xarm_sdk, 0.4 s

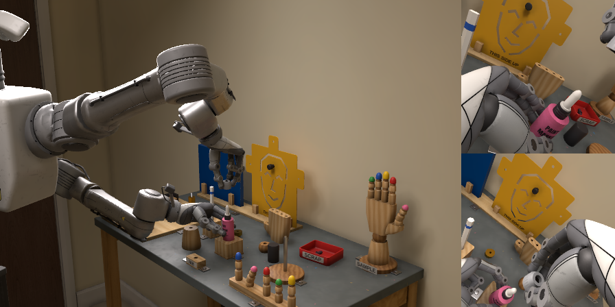R 411 -462 1038, -1 -1 -100, 95 -31 0, 17, tips 16 33 134, 26 66 135, 7 67 135, -11 45 61. L 422 -454 893, -7 -90 -43, -100 8 0, 24, tips 15 -28 134, 26 -68 135, 9 -69 135, -11 -47 60. Base. Camera -908 -1233 1521, 84 48 -25, 49 -87 -2
right.set_servo_cartesian([411.1, -462.0, 1037.7, -179.8, 0.6, 72.0])
right.set_gripper_position(141)
right.move_thumb(15.7, 33.1, 133.9)
right.move_index(25.8, 66.2, 135.1)
right.move_middle(6.6, 66.9, 134.9)
right.move_ring(-11.0, 45.4, 61.1)
left.set_servo_cartesian([422.4, -454.5, 892.8, 179.8, -64.8, -94.4])
left.set_gripper_position(199)
left.move_thumb(14.8, -27.7, 133.8)
left.move_index(26.2, -67.6, 134.7)
left.move_middle(8.9, -68.6, 134.8)
left.move_ring(-11.1, -46.9, 60.1)
base.move(0.0, 0.0, 0.0)

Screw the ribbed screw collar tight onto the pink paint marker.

right.set_servo_cartesian([417.7, -459.0, 995.5, -179.9, -0.1, 86.9])
right.set_gripper_position(20)
right.move_thumb(16.7, 53.1, 127.9)
right.move_index(23.9, 55.5, 131.3)
right.move_middle(6.3, 57.1, 130.7)
right.move_ring(-10.9, 45.5, 60.7)
left.set_servo_cartesian([422.9, -455.1, 892.8, 180.2, -64.9, -94.8])
left.set_gripper_position(73)
left.move_thumb(17.8, -74.6, 111.8)
left.move_index(21.7, -42.9, 123.7)
left.move_middle(6.4, -50.3, 126.7)
left.move_ring(-10.9, -46.6, 60.3)
base.move(0.1, 0.1, 0.0)
